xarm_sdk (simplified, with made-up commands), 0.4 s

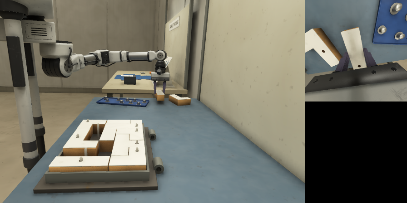R 804 77 67, 0 0 -100, -95 32 0, 43. Base. Camera 243 -1010 316, 42 87 -25, 91 -42 3
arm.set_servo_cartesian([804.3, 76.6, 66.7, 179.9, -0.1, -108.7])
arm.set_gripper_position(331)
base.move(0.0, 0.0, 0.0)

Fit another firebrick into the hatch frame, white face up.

arm.set_servo_cartesian([770.8, 41.8, 130.9, 180.0, 0.0, -108.7])
arm.set_gripper_position(254)
base.move(-0.1, -0.2, 0.0)
